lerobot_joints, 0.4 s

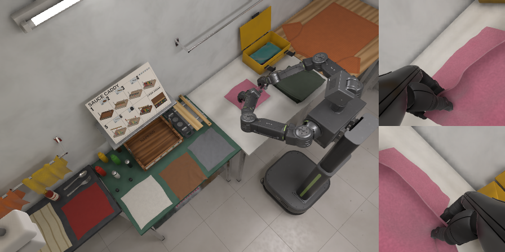R joints 77 27 -104 84 42 -57 78, 599 -88 79, -3 0 -100, 100 0 -3, 0, tips 14 33 105, 20 42 106, 2 38 105, -10 38 102, -23 40 92. L joints 76 26 -103 84 43 -57 77, 603 85 83, -3 0 -100, -100 1 3, 0, tips 15 -35 106, 17 -47 107, 7 -44 108, -11 -38 102, -23 -40 92. Torso joints 780. Base. Camera -137 986 1821, 42 -24 -87, -64 -76 -10
{"right_j1.pos": 76.6, "right_j2.pos": 26.8, "right_j3.pos": -103.5, "right_j4.pos": 84.3, "right_j5.pos": 42.2, "right_j6.pos": -56.9, "right_j7.pos": 78.1, "right_grip.pos": 0, "right_thumb_x.pos": 13.8, "right_thumb_y.pos": 32.9, "right_thumb_z.pos": 105.3, "right_index_x.pos": 19.6, "right_index_y.pos": 42.4, "right_index_z.pos": 105.6, "right_middle_x.pos": 2.2, "right_middle_y.pos": 38.4, "right_middle_z.pos": 105.0, "right_ring_x.pos": -10.3, "right_ring_y.pos": 38.2, "right_ring_z.pos": 102.0, "right_little_x.pos": -23.5, "right_little_y.pos": 39.8, "right_little_z.pos": 91.9, "left_j1.pos": 76.5, "left_j2.pos": 26.4, "left_j3.pos": -102.5, "left_j4.pos": 83.6, "left_j5.pos": 42.7, "left_j6.pos": -56.9, "left_j7.pos": 76.9, "left_grip.pos": 0, "left_thumb_x.pos": 15.0, "left_thumb_y.pos": -34.8, "left_thumb_z.pos": 105.9, "left_index_x.pos": 17.4, "left_index_y.pos": -47.0, "left_index_z.pos": 106.7, "left_middle_x.pos": 7.2, "left_middle_y.pos": -43.7, "left_middle_z.pos": 108.2, "left_ring_x.pos": -10.6, "left_ring_y.pos": -37.9, "left_ring_z.pos": 102.2, "left_little_x.pos": -23.4, "left_little_y.pos": -39.6, "left_little_z.pos": 91.7, "t1.pos": 780.3, "forward.pos": 0.0, "left.pos": 0.0, "turn_left.pos": 0.0}

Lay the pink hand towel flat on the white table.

{"right_j1.pos": 74.7, "right_j2.pos": 21.1, "right_j3.pos": -102.6, "right_j4.pos": 69.8, "right_j5.pos": 53.2, "right_j6.pos": -52.7, "right_j7.pos": 66.4, "right_grip.pos": 0, "right_thumb_x.pos": 15.8, "right_thumb_y.pos": 57.6, "right_thumb_z.pos": 94.4, "right_index_x.pos": 16.0, "right_index_y.pos": 28.5, "right_index_z.pos": 99.9, "right_middle_x.pos": 3.7, "right_middle_y.pos": 33.3, "right_middle_z.pos": 102.4, "right_ring_x.pos": -10.3, "right_ring_y.pos": 38.2, "right_ring_z.pos": 102.1, "right_little_x.pos": -23.4, "right_little_y.pos": 39.7, "right_little_z.pos": 91.9, "left_j1.pos": 74.6, "left_j2.pos": 20.3, "left_j3.pos": -101.9, "left_j4.pos": 68.4, "left_j5.pos": 53.7, "left_j6.pos": -52.7, "left_j7.pos": 65.0, "left_grip.pos": 0, "left_thumb_x.pos": 16.0, "left_thumb_y.pos": -62.6, "left_thumb_z.pos": 94.4, "left_index_x.pos": 16.5, "left_index_y.pos": -31.2, "left_index_z.pos": 100.5, "left_middle_x.pos": 4.5, "left_middle_y.pos": -32.4, "left_middle_z.pos": 102.2, "left_ring_x.pos": -10.6, "left_ring_y.pos": -37.8, "left_ring_z.pos": 102.2, "left_little_x.pos": -23.3, "left_little_y.pos": -39.3, "left_little_z.pos": 91.6, "t1.pos": 780.3, "forward.pos": 0.1, "left.pos": 0.0, "turn_left.pos": 0.0}
